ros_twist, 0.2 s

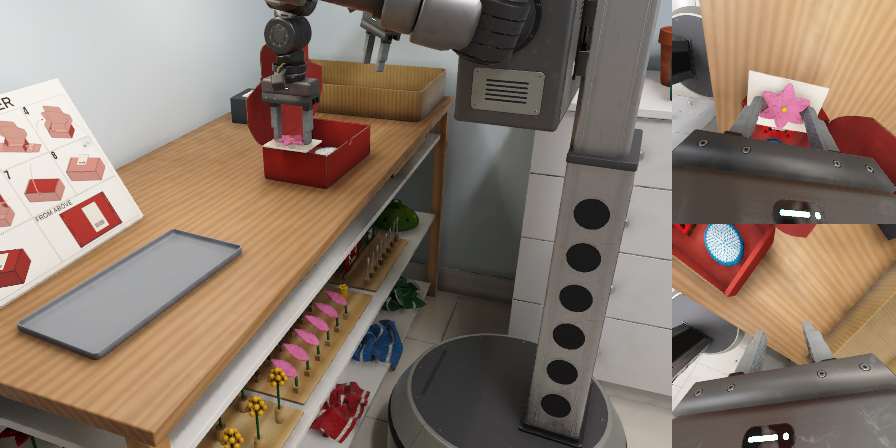R 457 -227 963, 21 0 -98, 81 -56 17, 50. L 480 147 879, 0 1 -100, 100 2 0, 59. Base. Camera -151 1227 1283, 40 -81 -44, -90 -44 -1

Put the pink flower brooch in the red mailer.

right_twist: {linear: {x: 0.000, y: 0.000, z: 0.000}, angular: {x: 0.00, y: 0.00, z: 0.00}}
right_gripper: {position: 0.050}
left_twist: {linear: {x: 0.029, y: -0.251, z: -0.033}, angular: {x: 0.00, y: 0.00, z: 0.00}}
left_gripper: {position: 0.048}
cmd_vel: {linear: {x: 0.000, y: 0.000}, angular: {z: 0.00}}
